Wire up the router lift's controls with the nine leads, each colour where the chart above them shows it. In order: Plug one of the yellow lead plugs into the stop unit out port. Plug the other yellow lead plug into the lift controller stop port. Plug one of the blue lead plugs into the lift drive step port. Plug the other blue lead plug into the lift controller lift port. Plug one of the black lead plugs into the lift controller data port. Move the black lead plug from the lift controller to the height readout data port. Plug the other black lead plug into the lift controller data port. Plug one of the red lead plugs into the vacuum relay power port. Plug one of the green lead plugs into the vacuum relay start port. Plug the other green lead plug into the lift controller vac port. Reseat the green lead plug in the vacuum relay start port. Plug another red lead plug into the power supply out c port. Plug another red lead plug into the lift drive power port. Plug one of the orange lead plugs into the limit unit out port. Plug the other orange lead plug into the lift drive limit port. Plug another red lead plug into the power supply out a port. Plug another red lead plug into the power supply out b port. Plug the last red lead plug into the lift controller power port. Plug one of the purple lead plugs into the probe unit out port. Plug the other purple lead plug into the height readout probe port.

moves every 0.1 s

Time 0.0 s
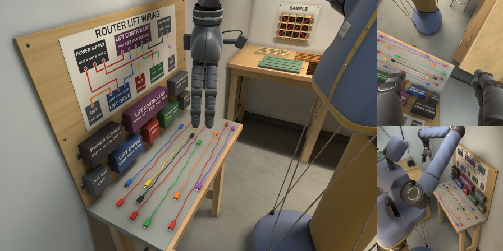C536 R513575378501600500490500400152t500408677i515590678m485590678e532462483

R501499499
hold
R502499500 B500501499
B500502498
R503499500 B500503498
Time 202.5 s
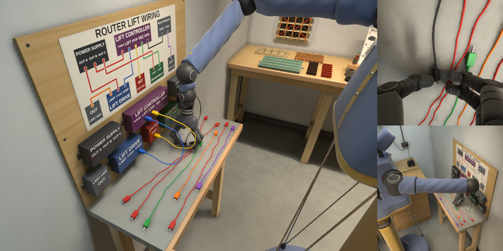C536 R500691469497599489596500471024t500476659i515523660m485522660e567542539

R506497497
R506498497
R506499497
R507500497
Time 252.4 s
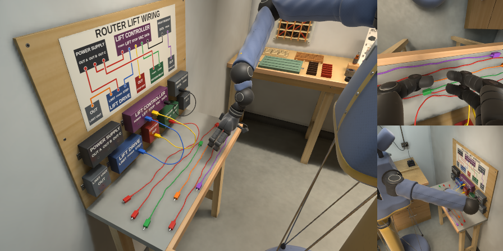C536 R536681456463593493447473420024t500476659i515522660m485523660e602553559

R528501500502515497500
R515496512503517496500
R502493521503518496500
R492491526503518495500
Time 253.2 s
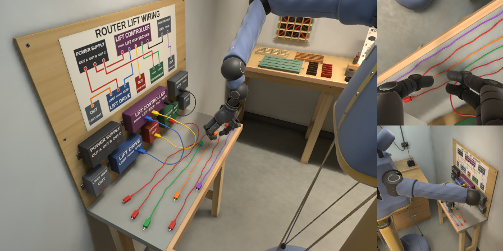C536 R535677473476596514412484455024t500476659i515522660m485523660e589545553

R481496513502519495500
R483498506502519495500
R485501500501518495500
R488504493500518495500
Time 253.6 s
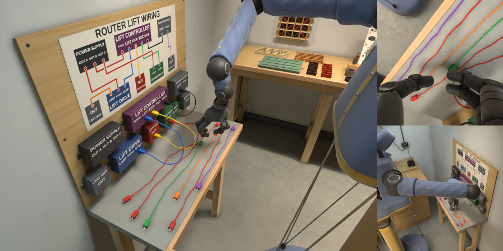C536 R528678476487597520402491480024t500476659i515522660m485523660e578543547

R491507486500518495500e471507477
R494510478500518495500e465501473
R496513472500518496500e461497468
R497514474500516496500e469502473
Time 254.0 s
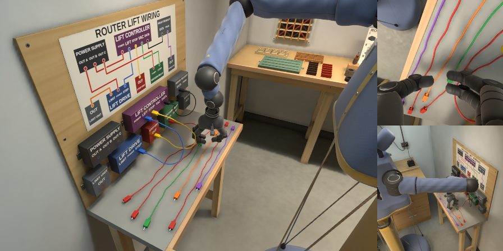C536 R526683466500598521400498507024t500476659i515522660m485523660e563544536

R497513482499511497500
R494510495499506498500
R488504508
R484500516
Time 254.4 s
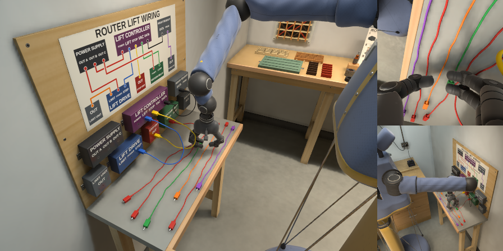C536 R522687467504598520401501515024t500476659i515522660m485523660e559547531

R482498518
R485498515
R489497511
R494498507e502497502
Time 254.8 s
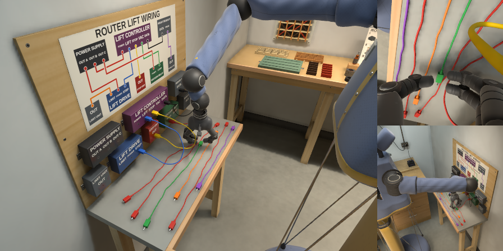C536 R516687473504598520401501515024t500476659i515522660m485523660e561546533

hold
hold
hold
hold
hold
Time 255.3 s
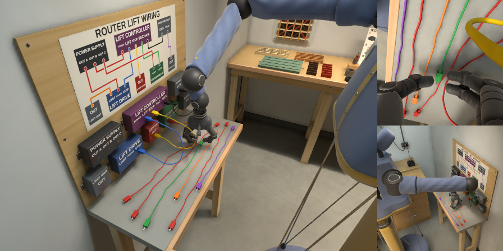C536 R516687473504598520401501515024t500476659i515522660m485523660e561545533

R503504499500503501500
R505510498501506501500
R505513498501505501500
R503513498500503500500
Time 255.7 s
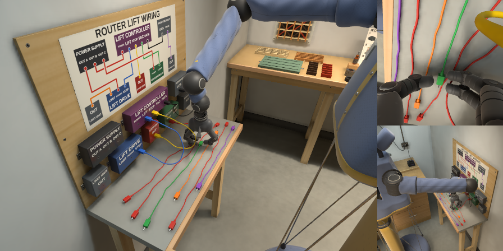C536 R518690473504598521402500520024t500476659i515522660m485523660e561548533

R502511499
R501507500
hold
hold
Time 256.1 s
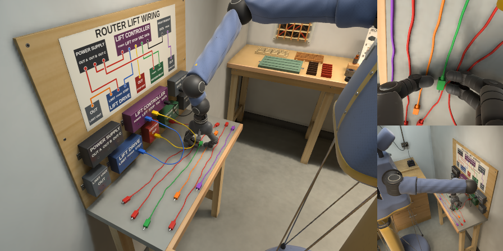C536 R518693473504598520402500522024t500476659i515522659m485523660e561550533

hold
Rt500505500i500497502m500495500
hold
Rt500505500i500496501m500495500
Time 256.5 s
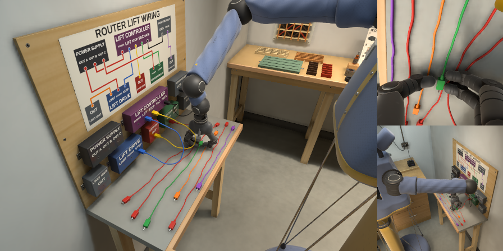C536 R518693473504598520402500522017t500480659i515520659m485519660e561550533

Rt500504500i500496501m500495500
Rt500503500i500496501m500495500
Rt500503500i500496501m500495500
Rt500499499i500496501m500500499
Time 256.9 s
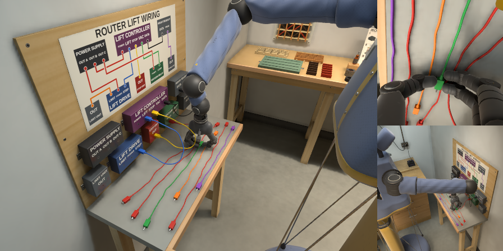C536 R518693473504598520402500522010t500482659i515516659m485515661e562550533

Ri500496501
Ri500496501
Rt500499500i500496501
Ri500496501
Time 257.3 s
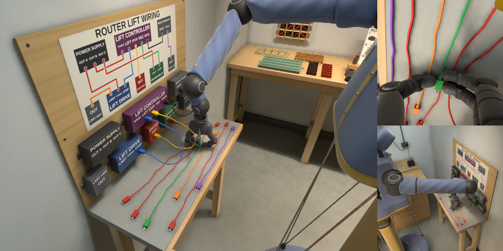C536 R518693473504598520402500522011t500480658i515513659m485516660e562550533

Ri500496501
Ri500496501
Rt500502500i500500501
Rt500511495i500494497m500492497
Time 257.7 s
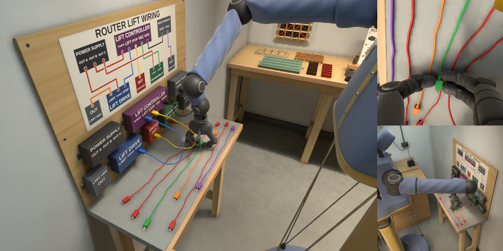C536 R518693473504598520402500522010t500481659i515511659m485516660e562550533

Rt500520488i500486492m500485492
Rt500525483i500480488m500479488
Rt500525483i500480488
R501500498m500479488
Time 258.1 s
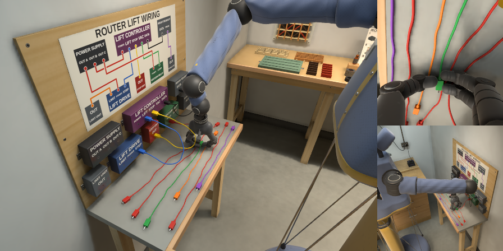C536 R518693473504598520402500522006t500483658i515510658m485515659e561550533

Rt500525482
R501499498m500478488
Rt500525482
R501499499
Rt500526481i500480488
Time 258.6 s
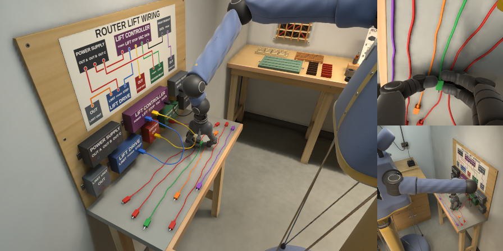C536 R518693473504598520402500522006t500484659i515510659m485515660e561550533

hold
R501498499
hold
Ri500479487m500477487
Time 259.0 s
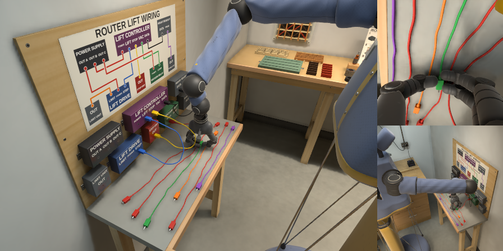C536 R518693473504598520402500521006t500484659i515510660m485515660e561550533

Rt500524483i500480488m500479488
Rt500526480i500478486m500477486
hold
hold
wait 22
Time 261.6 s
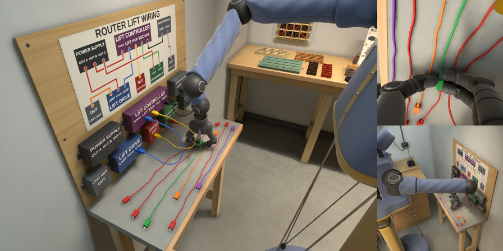C536 R518693473504598520402500521006t500484659i515510660m485515660e561550533

hold
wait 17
R501494498
R501488498
R500484499t500526482i500479487m500477487e500489502
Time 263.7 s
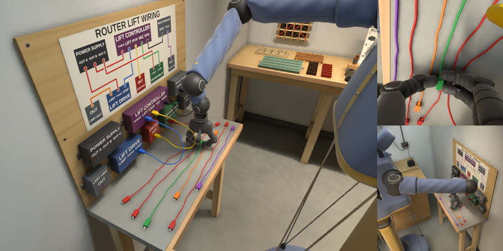C536 R518691473504598520402500521006t500484659i515510660m485515660e562549533

R500484499t500523484i500482489m500480489
R501489498t500520487i500484491m500482491
Ri500483490
hold
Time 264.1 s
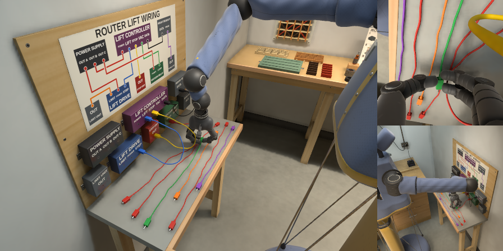C536 R518687473504598520402500521006t500484660i515510661m485515661e561546534

hold
R500499499
hold
R502499497
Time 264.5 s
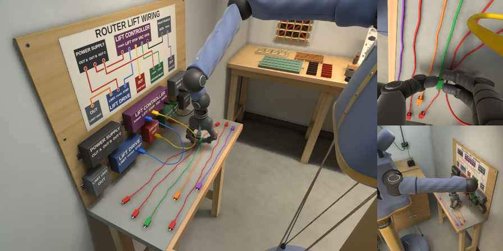C536 R518687473505598520402500521005t500484659i515510661m485515662e561546534

R506498492
R510498486
R515498479
R517497479500498500500
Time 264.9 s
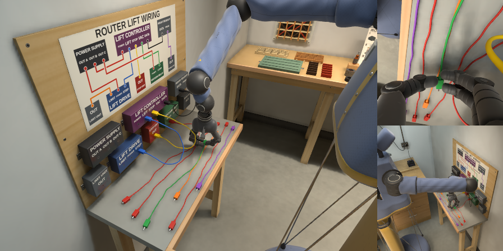C536 R523687467504598520402500521005t500484659i515510662m485515662e560547532

R516496484500495500500e497499497
R512493494501490499500
R507490503501485498500
R503488509500483498500
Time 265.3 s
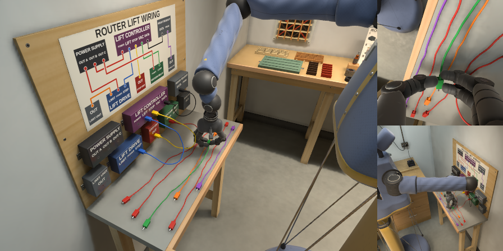C536 R527684466502598522400501504005t500484659i515510662m485515662e559545532

R502488511500482498500t500522485i500482488m500480488
R502487512500482498500t500524483i500480486m500478486
R500485512501482498500t500526481i500478485m500476485e510484511
R499483513501482499500t500527480i500477484m500475484e511482510
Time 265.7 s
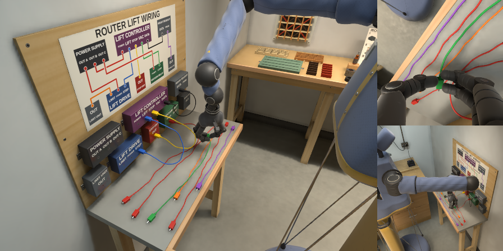C536 R527678471498598522403503478005t500485659i515510662m485515662e563539536

R498482513501481499500
R497482514501482499500
R495480516501482498500
R493479517501482498500
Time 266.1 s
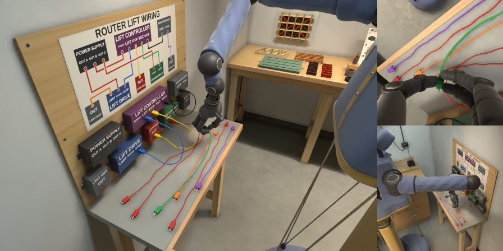C536 R525671478494597522412505452005t500485659i515510662m485515662e569531541

R490478518501481499500
R486478520501482499500e517481512
R482479521501482499500e517479511
R477483523502482499500
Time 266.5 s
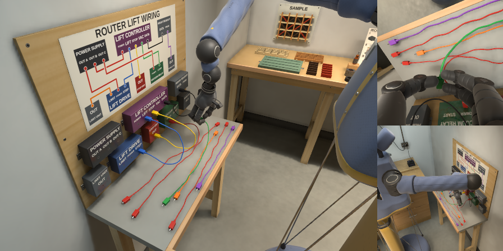C536 R518663487490597521428507431005t500485659i515510662m485515662e576523546

R474490523502482499500
R471501523502482499500
R470515523501482500500
R471523520501485500500e500513501
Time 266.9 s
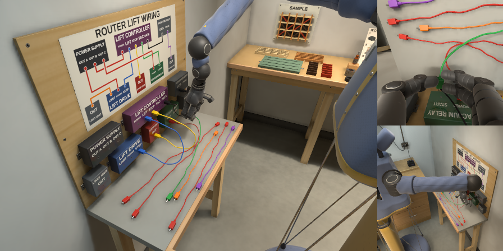C536 R506666497486597519448509415005t500485659i515510662m485515662e579522548

R475523516501489501500
R479516510501493501500
R487509506
R492502503
